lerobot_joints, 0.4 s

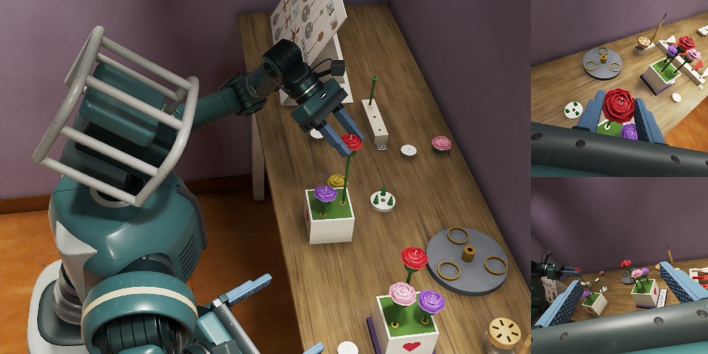R joints 10 56 74 143 -70 83 30, 268 -308 1139, 87 50 -7, 47 -85 -22, 110. L joints 70 39 -28 122 -105 93 23, 461 120 1050, 57 -54 -62, -68 -73 1, 41. Torso joints 244. Base. Camera 166 -817 1944, 9 69 -71, 99 -13 0
{"right_j1.pos": 9.5, "right_j2.pos": 56.4, "right_j3.pos": 73.9, "right_j4.pos": 143.3, "right_j5.pos": -70.1, "right_j6.pos": 83.3, "right_j7.pos": 30.1, "right_grip.pos": 100, "left_j1.pos": 69.5, "left_j2.pos": 39.1, "left_j3.pos": -28.2, "left_j4.pos": 121.5, "left_j5.pos": -104.8, "left_j6.pos": 93.2, "left_j7.pos": 23.3, "left_grip.pos": 37, "t1.pos": 243.8, "forward.pos": 0.0, "left.pos": 0.0, "turn_left.pos": 0.0}

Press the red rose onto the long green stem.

{"right_j1.pos": 9.5, "right_j2.pos": 56.4, "right_j3.pos": 73.9, "right_j4.pos": 143.4, "right_j5.pos": -70.1, "right_j6.pos": 83.2, "right_j7.pos": 30.1, "right_grip.pos": 100, "left_j1.pos": 69.5, "left_j2.pos": 39.3, "left_j3.pos": -28.4, "left_j4.pos": 121.3, "left_j5.pos": -104.6, "left_j6.pos": 93.5, "left_j7.pos": 23.0, "left_grip.pos": 27, "t1.pos": 243.8, "forward.pos": -0.2, "left.pos": -0.2, "turn_left.pos": 0.0}
